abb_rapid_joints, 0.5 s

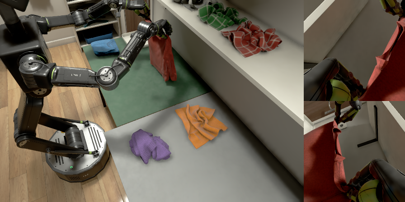R joints 84 30 -59 67 73 -48 -34, 727 -144 1184, 62 -1 -78, 46 82 36, 0, tips 16 39 125, 23 50 126, 4 48 126, -12 47 122, -28 49 109. L joints 73 23 -46 76 37 -51 5, 729 106 1182, 62 -3 -78, -67 49 -55, 0, tips 17 -39 123, 23 -46 124, 5 -48 125, -13 -47 122, -28 -49 109. Torso joints 457. Base. Camera 224 -1034 1803, 28 59 -76, 91 -42 0
T_ROB_R: MoveAbsJ [84.2,30.1,-58.7,67.0,73.4,-47.7,-34.5], vmax, fine, tool0;
T_ROB_R: g_MoveTo 0.0;
T_ROB_R: Set_thumb [16.1,39.5,124.9];
T_ROB_R: Set_index [23.0,50.4,125.7];
T_ROB_R: Set_middle [4.1,47.5,125.5];
T_ROB_R: Set_ring [-12.2,46.7,121.6];
T_ROB_R: Set_little [-27.6,49.0,109.2];
T_ROB_L: MoveAbsJ [73.4,22.8,-46.0,76.4,37.5,-51.1,5.1], vmax, fine, tool0;
T_ROB_L: g_MoveTo 0.0;
T_ROB_L: Set_thumb [16.5,-39.4,123.0];
T_ROB_L: Set_index [23.4,-46.3,124.4];
T_ROB_L: Set_middle [5.0,-47.6,125.5];
T_ROB_L: Set_ring [-12.7,-46.9,121.7];
T_ROB_L: Set_little [-28.0,-49.3,109.2];
Set_torso [457.0];
Set_base [0.0,0.0,0.0];

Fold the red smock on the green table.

T_ROB_R: MoveAbsJ [77.3,36.4,-61.1,78.9,71.0,-44.9,-29.2], vmax, fine, tool0;
T_ROB_R: Set_thumb [18.0,68.2,111.6];
T_ROB_R: Set_index [19.1,34.8,118.7];
T_ROB_R: Set_middle [4.7,40.1,121.7];
T_ROB_R: Set_ring [-12.2,47.3,121.5];
T_ROB_R: Set_little [-27.7,49.3,109.2];
T_ROB_L: MoveAbsJ [64.6,26.9,-46.2,86.7,33.9,-52.2,9.4], vmax, fine, tool0;
T_ROB_L: Set_thumb [18.3,-59.5,114.4];
T_ROB_L: Set_index [19.5,-34.9,118.8];
T_ROB_L: Set_middle [4.9,-40.1,121.8];
T_ROB_L: Set_ring [-12.7,-47.1,121.7];
T_ROB_L: Set_little [-27.8,-49.6,109.2];
Set_base [0.1,0.0,0.0];
